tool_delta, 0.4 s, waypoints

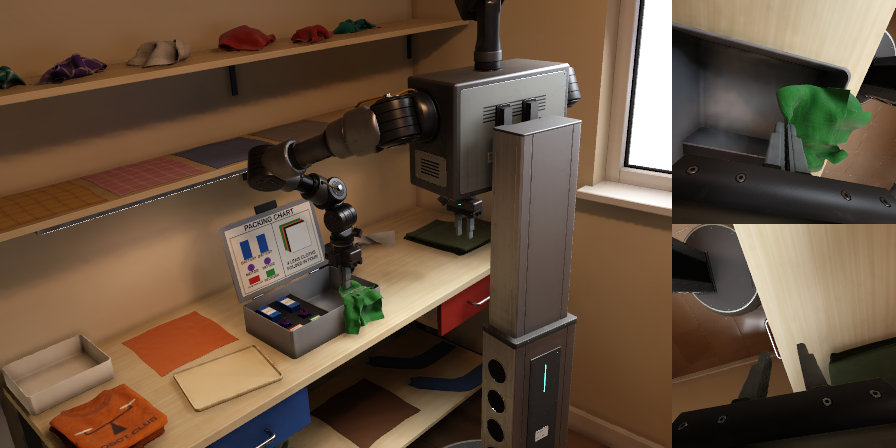R 362 814 1927, 0 100 0, -64 0 77, 35. L -32 855 1697, 0 100 -1, 68 -1 -73, 2. Base. Camera 1746, -3 36 93, 100 7 0

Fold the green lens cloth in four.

R500500499500500499500 L501447525500500500503 B500500501
